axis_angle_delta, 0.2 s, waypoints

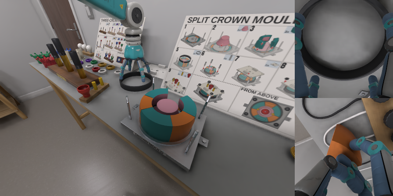R -35 -762 63, -1 1 -100, -5 -100 -1, 0, tips 0 22 81, 20 0 124, 0 -5 105, -21 0 124. L 585 159 49, 0 0 -100, 68 -73 0, 126, tips 0 73 123, 73 0 123, 0 -73 123, -73 0 123. Base. Head 11 38. Camera 161 17 250, 77 16 -62, 20 -98 0

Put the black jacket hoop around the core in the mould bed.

right position: 0.4 -0.1 0.8; rotation: -0.98 -0.19 0.08 0.5; thumb: 0.0 0.1 0.3; index: -0.7 0.0 -0.2; middle: 0.0 -0.5 -0.5; ring: 0.6 0.0 -0.3
left position: 0.0 0.0 0.0; rotation: -0.23 -0.28 -0.93 0.6; gripper: 12.5; thumb: 0.0 0.0 0.0; index: 0.0 0.0 0.0; middle: 0.0 0.0 0.0; ring: 0.0 0.0 0.0
base: 0.1 0.0 0.0
head: -0.4 -0.1
